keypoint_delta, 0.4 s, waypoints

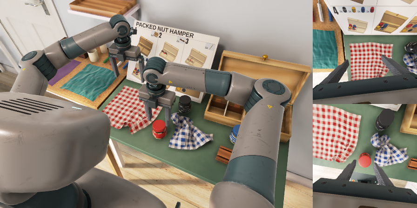R -27 675 512, 0 100 0, 91 0 -41, 68. L -163 642 753, 0 100 0, 94 0 -33, 128. Base. Camera 1569, -4 75 66, 100 5 0

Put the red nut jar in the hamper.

R500540498500501502501500503 L500500500500500500500500500 B500500500
